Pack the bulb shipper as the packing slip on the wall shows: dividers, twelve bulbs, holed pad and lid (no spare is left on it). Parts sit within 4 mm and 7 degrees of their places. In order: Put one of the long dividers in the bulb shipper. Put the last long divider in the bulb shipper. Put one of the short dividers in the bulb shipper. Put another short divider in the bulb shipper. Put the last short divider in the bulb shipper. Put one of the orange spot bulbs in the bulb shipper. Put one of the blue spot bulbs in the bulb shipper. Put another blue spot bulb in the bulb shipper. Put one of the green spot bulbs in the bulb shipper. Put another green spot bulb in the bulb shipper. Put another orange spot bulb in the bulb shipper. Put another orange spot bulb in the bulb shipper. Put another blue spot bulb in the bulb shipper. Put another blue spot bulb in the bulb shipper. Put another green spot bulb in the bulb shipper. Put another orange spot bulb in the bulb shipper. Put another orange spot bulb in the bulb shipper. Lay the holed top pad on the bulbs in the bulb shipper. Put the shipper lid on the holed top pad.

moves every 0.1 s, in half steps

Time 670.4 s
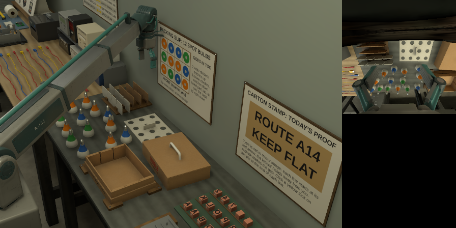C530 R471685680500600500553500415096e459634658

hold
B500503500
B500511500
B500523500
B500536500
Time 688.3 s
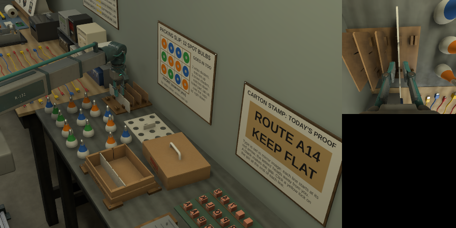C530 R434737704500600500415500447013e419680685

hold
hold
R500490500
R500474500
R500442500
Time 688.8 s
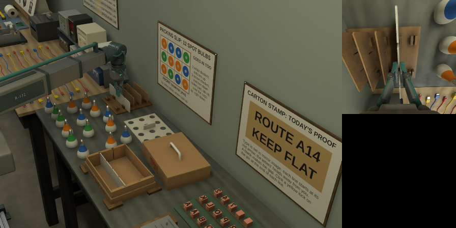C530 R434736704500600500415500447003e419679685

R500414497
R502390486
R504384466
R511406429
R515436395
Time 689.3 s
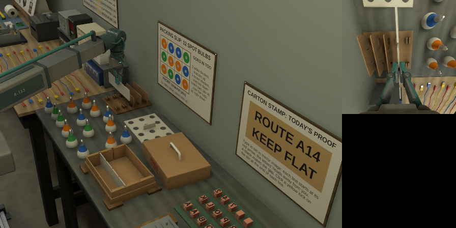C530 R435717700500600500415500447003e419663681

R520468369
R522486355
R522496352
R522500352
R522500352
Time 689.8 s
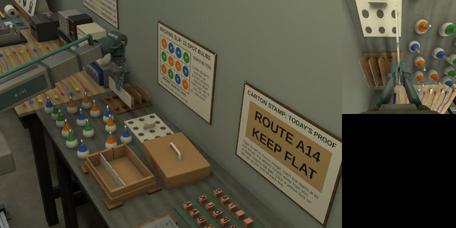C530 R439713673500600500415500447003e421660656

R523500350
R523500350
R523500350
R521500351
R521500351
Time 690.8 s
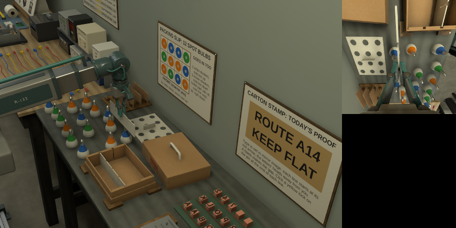C530 R448713615500600500415500447003e425660605

R523500350
R523500350
R522500352
R522500352
R521502353
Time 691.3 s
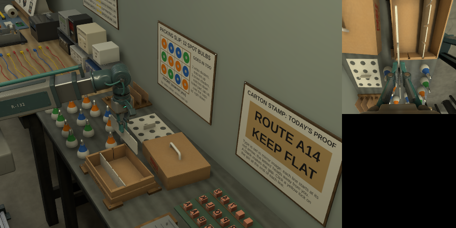C530 R452713586500600501415500447003e428660581

R520514366
R518528383
R512538419
R508540453
R502528480
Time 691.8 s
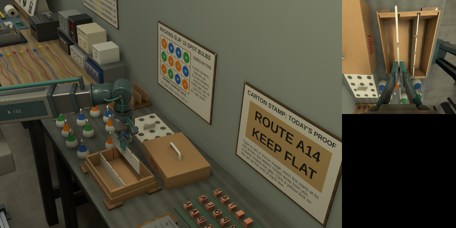C530 R455718565500600500415500447003e431664564

R501516493
hold
R500502500
hold
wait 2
R500508500
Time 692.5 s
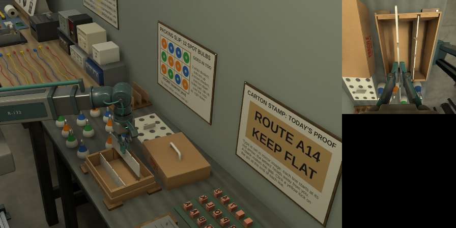C530 R455720564500600500415500447003e430666564

R500518500
R501528501
R501536501
R501546501
R500554500
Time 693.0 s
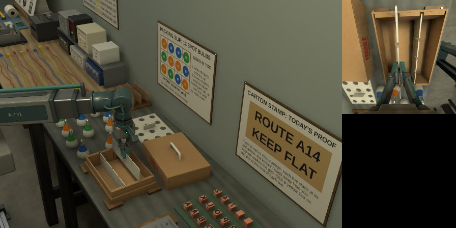C530 R455726565500600500415500447003e431670564

R499562501
R500564500
R500556500
R500544500
R500526500
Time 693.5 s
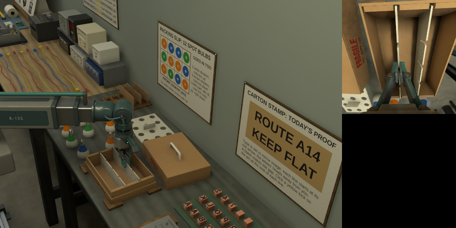C530 R455737565500600500415500447003e431680564

hold
hold
hold
R500500500500500500516
hold
hold
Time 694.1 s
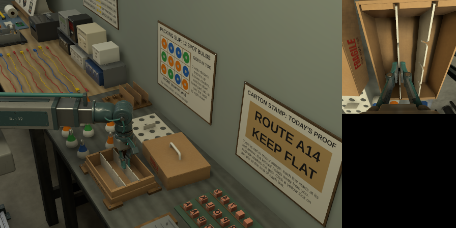C530 R455738565500600500415500447010e430681564

hold
hold
hold
hold
R500490500
R500474500
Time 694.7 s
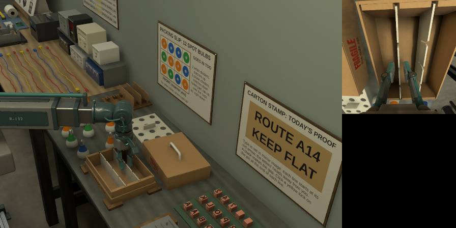C530 R455738565500600500415500447022e430681564

R500444500
R499418504
R497404530
R494406560
R490430597
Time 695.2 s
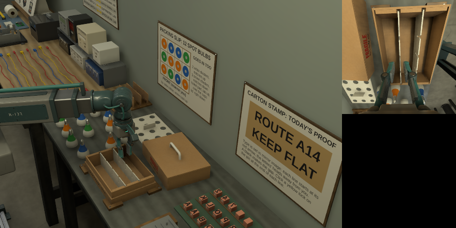C530 R455724568500600500415500447022e430669567

R488458622500500500506
R486482639
R486496645
R486502648
R486502648
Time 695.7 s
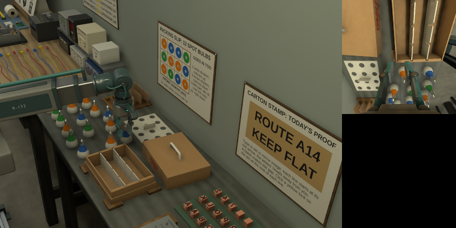C530 R453719593500600499415500447028e429665588

R486502648
R486502648
R486502648
R486502648
R486502648
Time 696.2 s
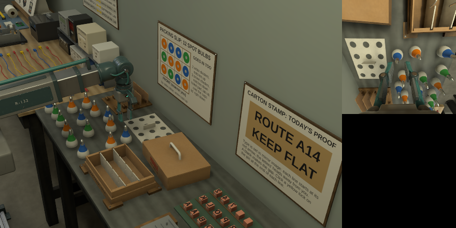C530 R450719622500600499415500447028e428665612

R486502648
R486502648
R486502648
R486502648
R486502648
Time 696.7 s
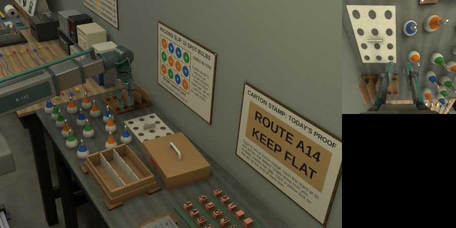C530 R448719651500600499415500447028e427665637

R486502648
R486502648
R486502648
R486502648
R486504648
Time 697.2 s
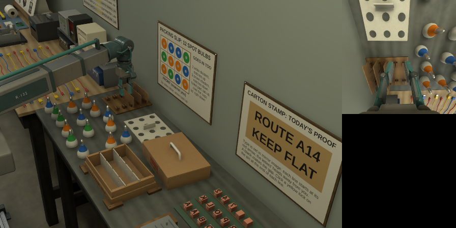C530 R445720680500600499415500447028e427665663

R486506645
R486512636
R488518622
R490520594
R494520563
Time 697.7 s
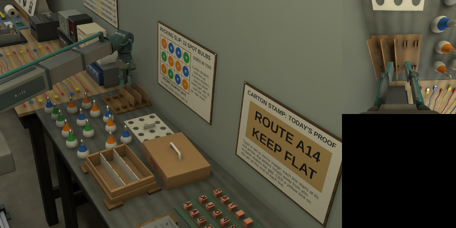C530 R443722705500600499415500447028e427667687

R496514534
R499510516
hold
R500502503
hold
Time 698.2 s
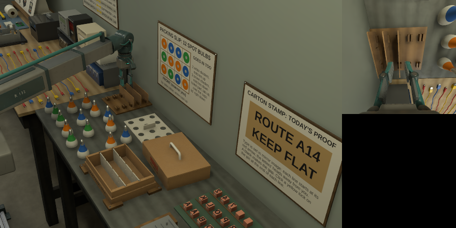C530 R442724710500600500415500447028e427669691

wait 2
R500512500
R500526500
R500550500
R500566500
R500566500
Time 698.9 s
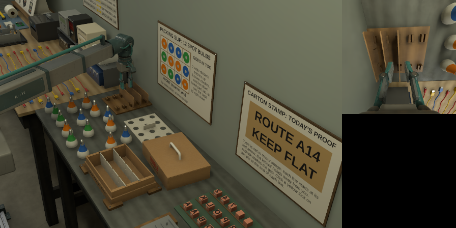C530 R442730710500600500415500447028e427674691

R500554500500500500472
R500534500
R500518500
hold
R500504500
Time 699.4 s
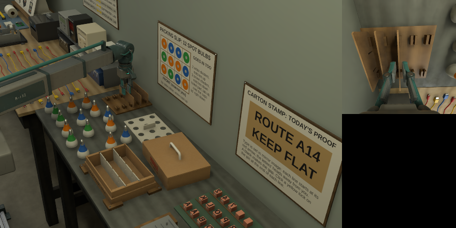C530 R442737710500600500415500447009e427680691

hold
R500502500
hold
hold
R500490500
R500474500
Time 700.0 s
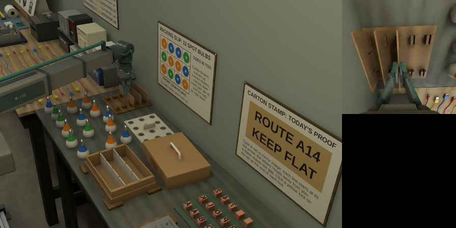C530 R442737710500600500415500447002e427680691

R500444500
R499416499
R501392487500498500500
R503384470500494500500
R507404433500484500500
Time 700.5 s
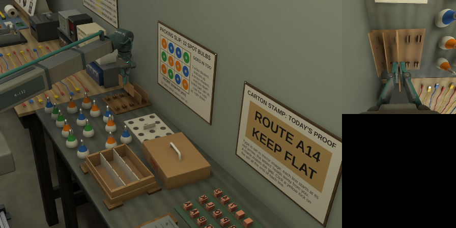C530 R443720708500600500416500446002e426667689

R510434398500476500500
R511466369500468500500
R511484358500464500500
R512494354499460501500
R512500354499460501500
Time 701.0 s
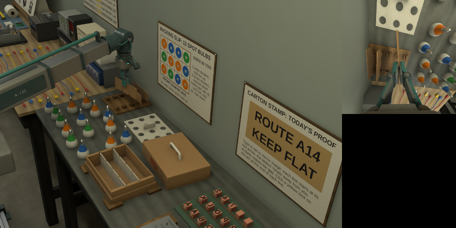C530 R445713683500600500430500429002e427659667

R514500352499458501500
R514500352500458500500
R514500352499458499500
R514500352499460499500
R512500354499460499500
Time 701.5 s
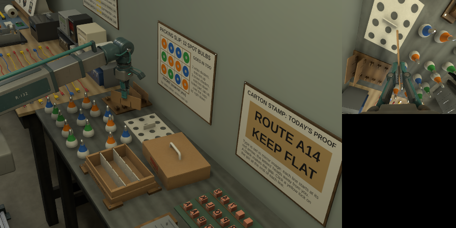C530 R447713654500600500452500412002e428660641

R512500354499460499500
R512500354500458500500
R514500352500458500500
R514500352499458501500
R514500352497460500500
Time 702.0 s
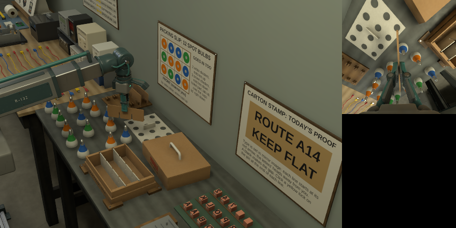C530 R450713625500600501479501402002e428660616

R514500352497460500500
R514500352499458499500
R514500352499458499500
R512500354499458499500
R512500354499460499500
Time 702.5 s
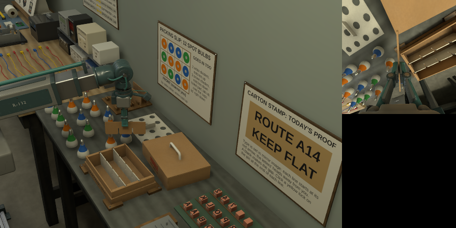C530 R453713596500600500506500400002e429660592

R512500354499460499500
R514500352500458500500
R514500352499458501500
R514500352497458500500
R512502354497460500500
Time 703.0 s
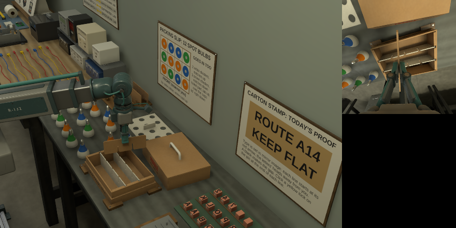C530 R455713567500600501534501406002e431660568

R511516366499462499500
R509530386499466499500
R507540422499472499500
R504538455497480500500
R502526480
